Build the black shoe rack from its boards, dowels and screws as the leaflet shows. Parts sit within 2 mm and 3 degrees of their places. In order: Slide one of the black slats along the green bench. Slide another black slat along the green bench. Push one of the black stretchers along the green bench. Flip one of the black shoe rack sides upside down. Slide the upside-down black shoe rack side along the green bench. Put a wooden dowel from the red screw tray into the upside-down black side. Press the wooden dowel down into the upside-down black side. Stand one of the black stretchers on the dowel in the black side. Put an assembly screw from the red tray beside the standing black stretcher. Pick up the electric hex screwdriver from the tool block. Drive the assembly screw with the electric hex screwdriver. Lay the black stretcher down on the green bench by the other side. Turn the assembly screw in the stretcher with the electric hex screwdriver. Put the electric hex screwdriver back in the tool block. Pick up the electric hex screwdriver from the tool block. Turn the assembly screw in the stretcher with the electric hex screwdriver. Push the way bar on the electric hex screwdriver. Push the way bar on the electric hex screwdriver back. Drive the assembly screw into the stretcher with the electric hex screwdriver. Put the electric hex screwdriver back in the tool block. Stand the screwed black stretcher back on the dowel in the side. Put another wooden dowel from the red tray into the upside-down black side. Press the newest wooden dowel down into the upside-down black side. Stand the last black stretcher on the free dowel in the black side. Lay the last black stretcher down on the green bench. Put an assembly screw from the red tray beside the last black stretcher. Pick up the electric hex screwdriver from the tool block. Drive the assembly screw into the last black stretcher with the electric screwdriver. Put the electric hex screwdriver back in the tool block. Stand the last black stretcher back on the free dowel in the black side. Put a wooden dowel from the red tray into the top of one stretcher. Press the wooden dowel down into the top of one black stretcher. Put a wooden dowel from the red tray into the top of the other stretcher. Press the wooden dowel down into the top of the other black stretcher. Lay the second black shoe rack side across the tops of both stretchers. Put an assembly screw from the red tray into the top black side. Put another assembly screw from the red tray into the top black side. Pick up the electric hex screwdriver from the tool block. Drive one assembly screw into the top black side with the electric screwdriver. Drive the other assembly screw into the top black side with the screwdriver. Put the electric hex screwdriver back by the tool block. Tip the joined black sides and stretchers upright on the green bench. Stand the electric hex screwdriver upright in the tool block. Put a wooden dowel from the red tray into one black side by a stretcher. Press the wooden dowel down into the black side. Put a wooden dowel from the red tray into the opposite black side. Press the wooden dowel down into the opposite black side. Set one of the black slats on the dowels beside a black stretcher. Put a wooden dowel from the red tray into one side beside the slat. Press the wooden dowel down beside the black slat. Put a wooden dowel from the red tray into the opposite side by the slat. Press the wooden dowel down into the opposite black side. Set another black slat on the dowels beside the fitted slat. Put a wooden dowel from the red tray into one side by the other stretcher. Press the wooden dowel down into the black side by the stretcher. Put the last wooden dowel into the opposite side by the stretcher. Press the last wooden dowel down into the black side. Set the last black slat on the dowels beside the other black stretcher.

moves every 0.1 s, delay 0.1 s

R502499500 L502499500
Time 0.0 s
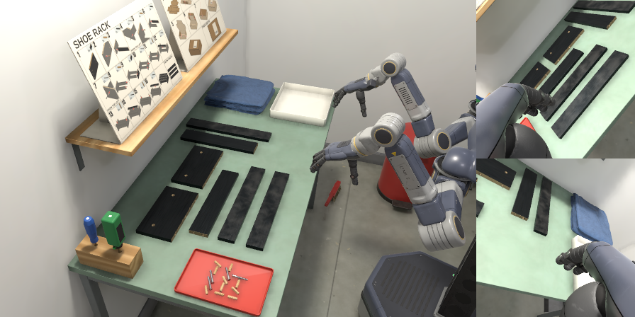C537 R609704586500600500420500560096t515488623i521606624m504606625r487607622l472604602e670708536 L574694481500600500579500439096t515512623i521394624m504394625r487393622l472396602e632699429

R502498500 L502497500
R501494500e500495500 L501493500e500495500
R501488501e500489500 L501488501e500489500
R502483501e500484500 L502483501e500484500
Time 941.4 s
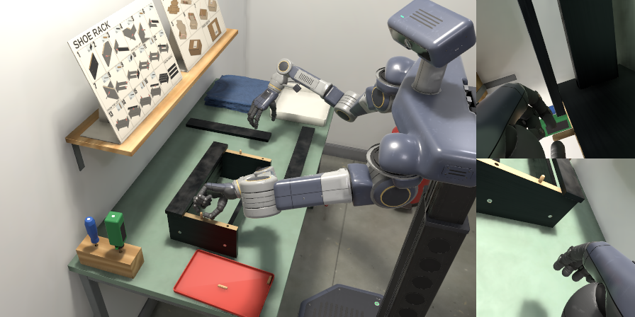C537 R532737616500600499418500442080t515499624i521595625m504595625r487594621l472596607e610703589 L472733478439541432576505435007t517469607i518437608m506456574r490460566l479461559e516669431

L505493494496501501500e499493501
L507496492494501501500e499495500
L507498490494501502500
L507500491495501502500
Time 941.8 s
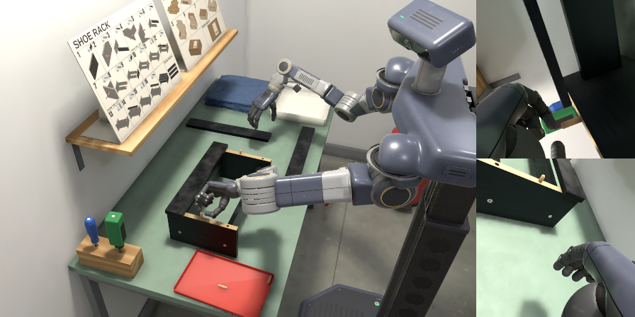C537 R532737616500600499418500442080t515499624i521595625m504595625r487594621l472596607e610703589 L474729476437535430575502434007t517469607i518437608m506456574r490460566l479461559e516666430

L505500493496501501500
L504500495
L502500497499500500500
hold
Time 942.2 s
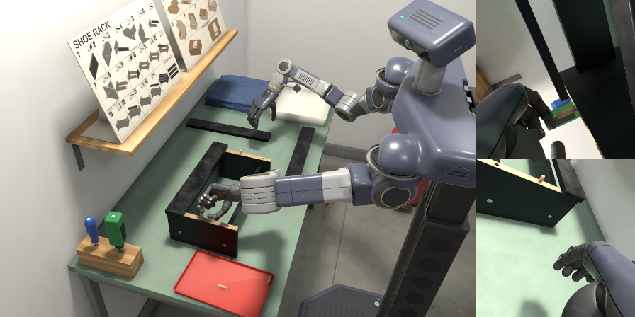C537 R532737616500600499418500442080t515499624i521595625m504595625r487594621l472596607e610703589 L476730474436531430574500433007t517469607i518437608m506456574r490460566l479461559e516666430

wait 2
L501502499
L501505499
L500506498
L500506498
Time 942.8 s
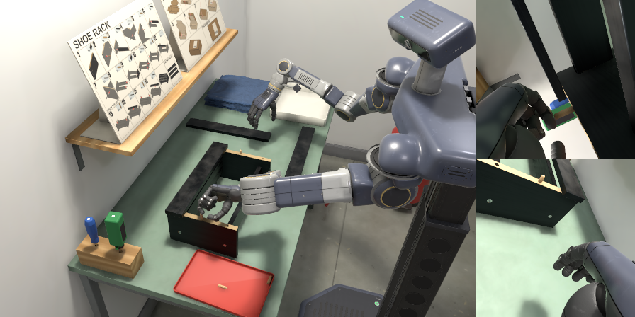C537 R532737616500600499418500442080t515499624i521595625m504595625r487594621l472596607e610703589 L476731474436531429574500433007t517469607i518437608m506456574r490460566l479461559e516667430

L501506499500500500500
L501507499
L500508498
L500509498
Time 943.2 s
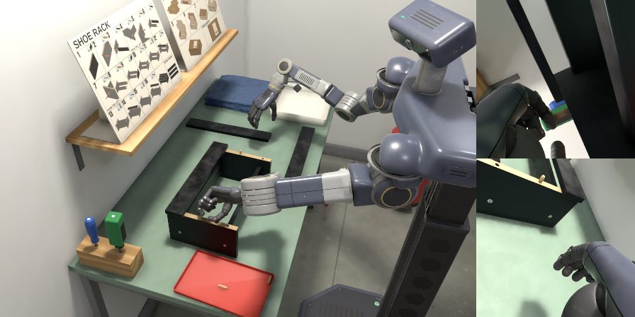C537 R532737616500600499418499442080t515499624i521595625m504595625r487594621l472596607e610703589 L476732473436530429574501433007t517469607i518438608m506456574r490460566l479461559e516669431

L501509499
L501509499
L501510498
L501510498
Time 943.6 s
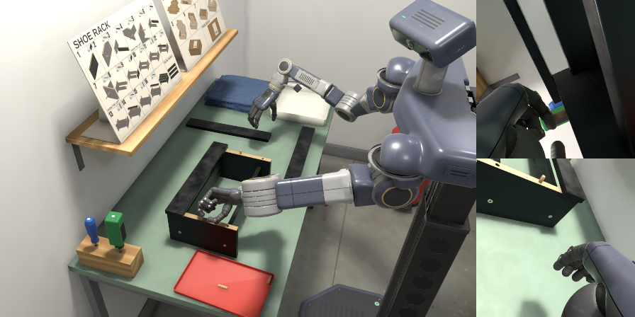C537 R532737616500600499418499442080t515499624i521595625m504595625r487594621l472596607e610703589 L476733473436530430574502433007t517469607i518438607m506456574r490460566l479461559e516670431

L501510499i500499501
L501511499
hold
L501511498
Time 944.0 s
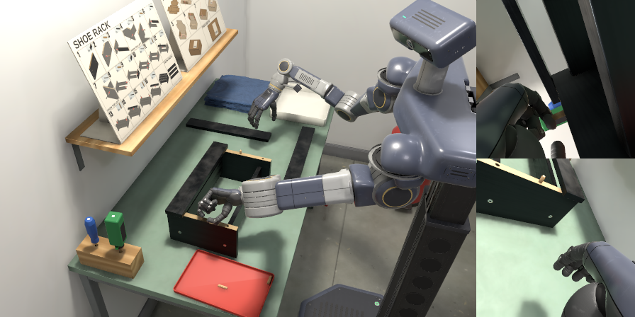C537 R532737616500600499418499442080t515499624i521595625m504595625r487594621l472596607e610703589 L476734473436530430574503433007t517469607i518438607m506456574r490460566l479461559e516670431

hold
Li500498501
hold
hold
hold
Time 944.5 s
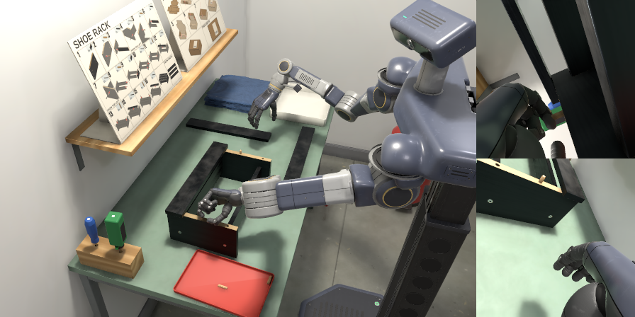C537 R532737616500600499418499442080t515499624i521595625m504595625r487594621l472596607e610703589 L476734473436530430574503433007t517469607i518438607m506456574r490460566l479461559e516670431

R500502499500499500500 L501500499i500498502
R501506499500497500500 L502489498
R503509499500495500500 L502478496501499497500
R505510499500495500500 L504472495505498496500i500501500e498479486
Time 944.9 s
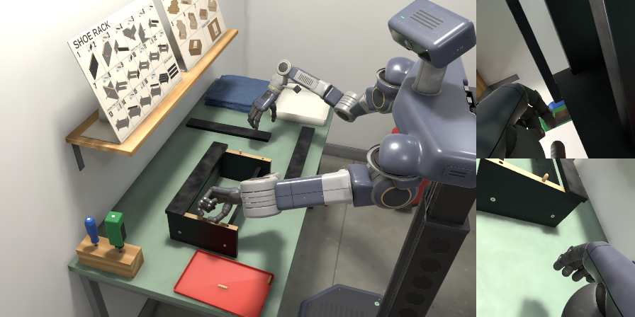C537 R532739616500600499420500440080t515499624i521595625m504595625r487594621l472596607e610703589 L476731473436532430574500433008t517469607i518436609m506456574r490460566l479461559e516669430

R507511498500495500500 L507478494509497494500i500501499
R507512498501494500500 L508487493512496492500
R505512499501494500500 L508492493514496491500i500501499
R504512499500494500500 L507494493514496490500
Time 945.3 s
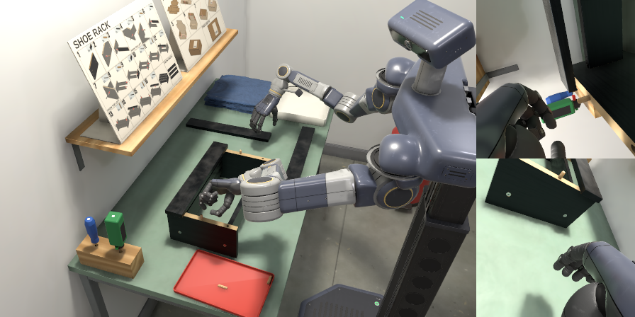C537 R534745616500600500426500433080t515499624i521595625m504595625r487594621l472596607e610704588 L479724471444549433577503437007t517469607i518437608m506456574r490460566l479461559e516662421

R504512499500494500500 L507494493514496490500
R505513499500494500500 L507494492514496490500e507498474
R506513499500494500500 L508493492515496491500e508498475
R506512499501494500500 L508494492515496491500e509499475
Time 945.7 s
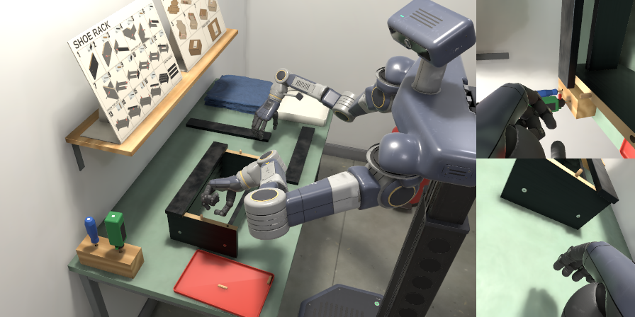C537 R536750616500600499432499427080t515499624i521595625m504595625r487594621l472596607e608703588 L482722469457570443581503442007t517469607i518437608m506456574r490460566l479461559e518661409

R505511499501495500500 L508494492514496490500
R503508500500496500500 L507493493514496490500
R503507499500497500500 L507495492514496490500
R502504499500498500500 L507495492515496490500
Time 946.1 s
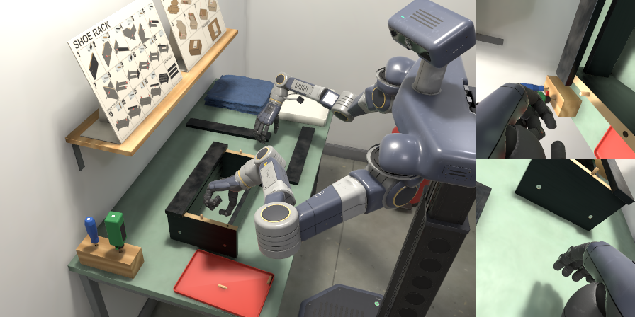C537 R537755616500600500438500422080t515499624i521595625m504595625r487594621l472596607e607703588 L486720467471586458585503448007t517469607i518437608m506456574r490460566l479461559e523662397

R502502499500499500500 L508494492515496490500
L508494492514496490500
L508495492514496491500e517506478
L507496492514496491500
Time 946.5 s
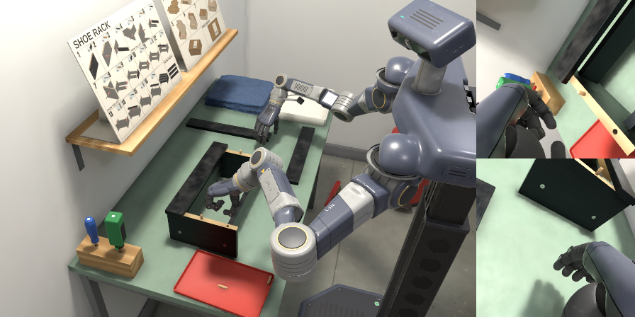C537 R538756616500600500439500421080t515499624i521595625m504595625r487594621l472596607e607702588 L490718464487597477589501454007t517469607i518437608m506456574r490460566l479461559e530665386

L506495493513496491500
L506496494511497492500
L505497495508498495500
L504498496505498497500
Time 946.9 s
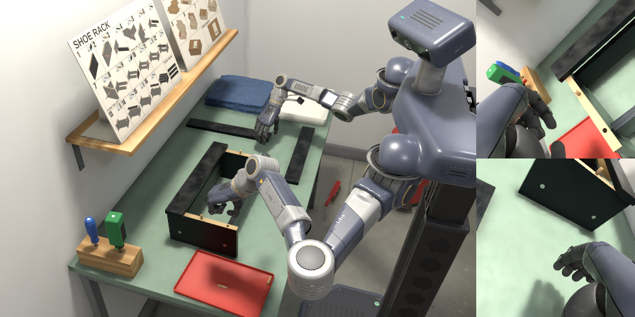C537 R538756616500600500439500421080t515499624i521595625m504595625r487594621l472596607e607703588 L493716462500600495591498458007t517469607i518437608m506456574r490460566l479461559e538669378

L502499498503499498500
hold
hold
hold
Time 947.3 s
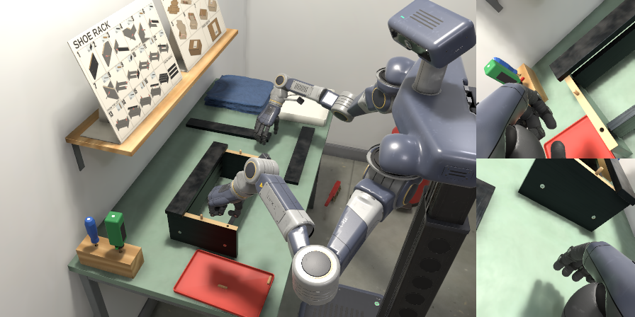C537 R538756616500600500439500421080t515499624i521595625m504595625r487594621l472596607e607703588 L493716462502600499591497459007t517469607i518437608m506456574r490460566l479461559e540671376

hold
hold
L502500500
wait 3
B500497502
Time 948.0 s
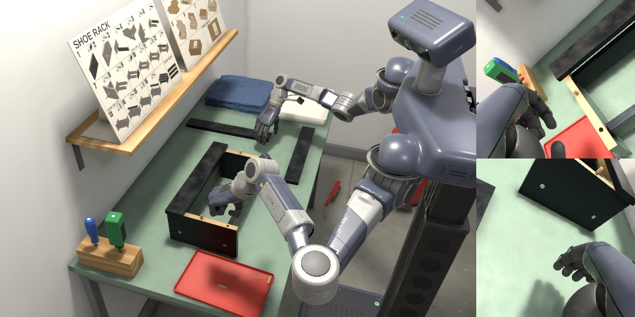C537 R538756616500600500439500421080t515499624i521595625m504595625r487594621l472596607e607703588 L493716462502600498591497459007t517469607i518437608m506456574r490460566l479461559e540671376

B502489508
B504478516
B505466524
R501502504 B507456531
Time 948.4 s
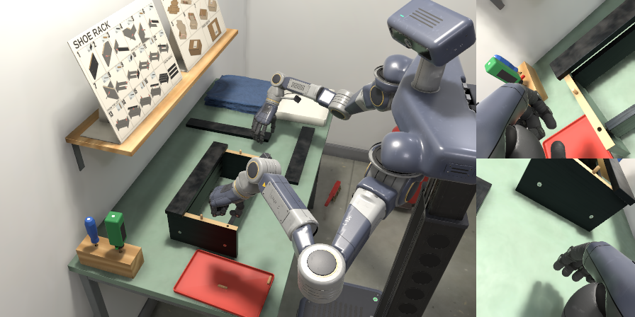C537 R534756618500600500441500419080t515499624i521595625m504595625r487594621l472596607e605703592 L495717463503600499593497463007t517469607i518437608m506456574r490460566l479461559e543671379

B509449537
B510444541
B510440544
B510439545
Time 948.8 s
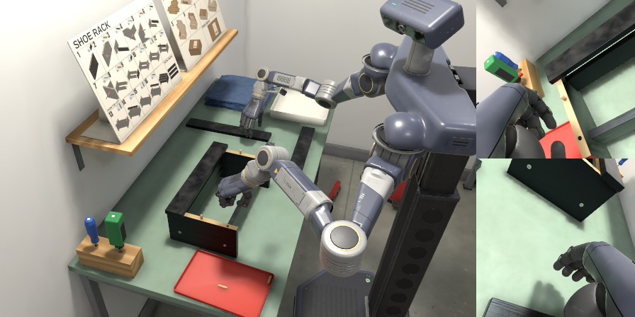C537 R520756631500600500451500413080t515499624i521595625m504595625r487594621l472596607e594702611 L500716472503600499596497473007t517469607i518437608m506456574r490460566l479461559e557671392

B510441543
B510445540
B509451536
B507459530
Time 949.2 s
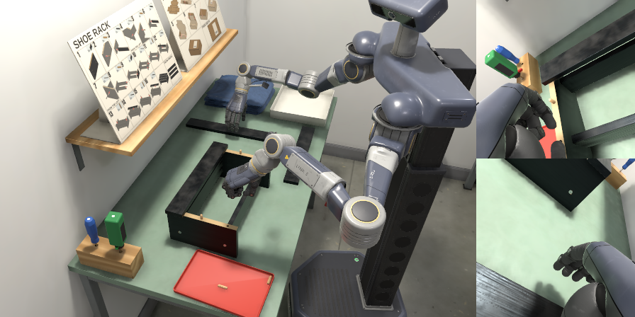C537 R504756642500600499463500407080t515499624i521595625m504595625r487594621l472596607e580702632 L504716482503600499599497486007t517469607i518437608m506456574r490460566l479461559e571671410

B505469523
B503480515
B501491506
hold
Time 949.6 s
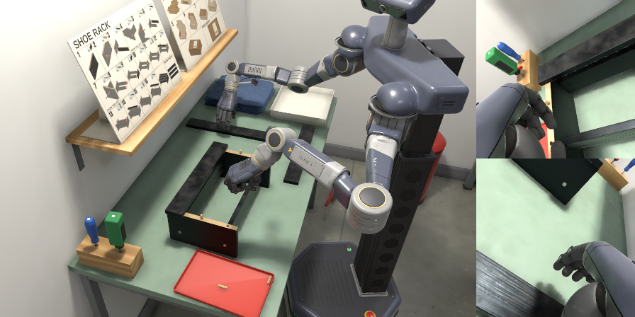C537 R496757647500600499469500405080t515499624i521595625m504595625r487594621l472596607e570703643 L506716487503600499600497492007t517469607i518437608m506456574r490460566l479461559e579671420

hold
hold
hold
hold
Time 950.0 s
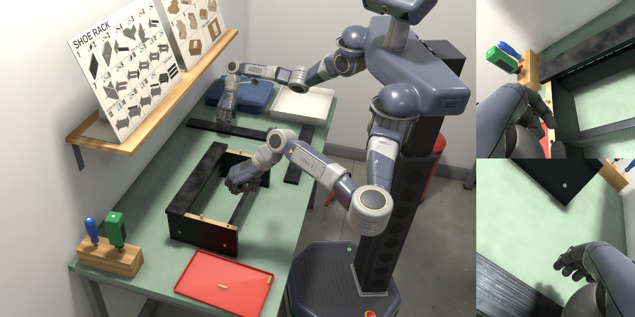C537 R496756646500600500469500405080t515499624i521595625m504595625r487594621l472596607e570703643 L506716486503600499600497492007t517469607i518437608m506456574r490460566l479461559e578671421

hold
hold
hold
hold
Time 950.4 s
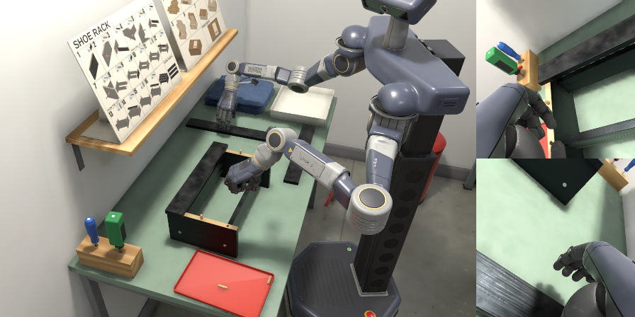C537 R496756646500600500469500405080t515499624i521595625m504595625r487594621l472596607e570703643 L506716486503600499600497492007t517469607i518437608m506456574r490460566l479461559e578671421

R503509503
R505518506
R505524505
R503525503
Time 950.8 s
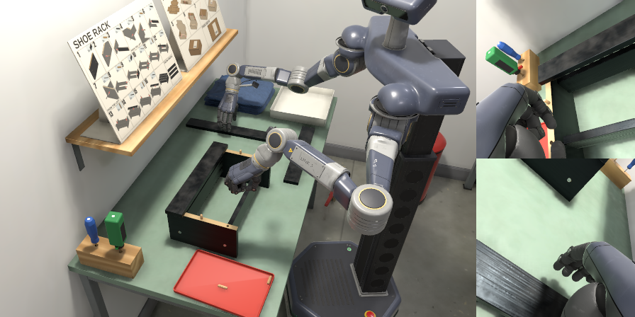C537 R497762648500600500468500405080t515499624i521595625m504595625r487594621l472596607e570703643 L506716486503600499600497492007t517469607i518437608m506456574r490460566l479461559e578671421

R502518501
R501509500
R501503499
hold
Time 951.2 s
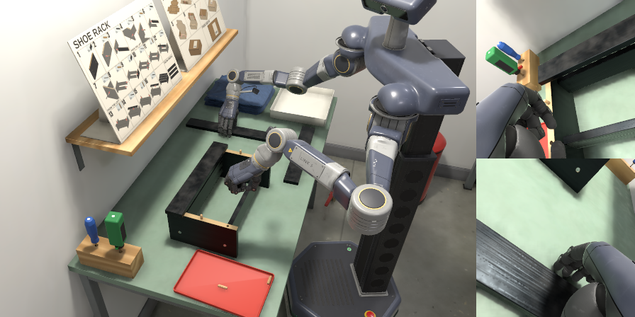C537 R497769649500600499469500405080t515499624i521595625m504594625r487594621l472596607e568703641 L506716486503600499600497492007t517469607i518437608m506456574r490460566l479461559e578671421

hold
R501500500
hold
R501500500501501500500t500505500i500494500m500495500r500495500l500496501
R501499500t500506500r500494500
Rt500506500i500494500m500495500r500494500l500495502
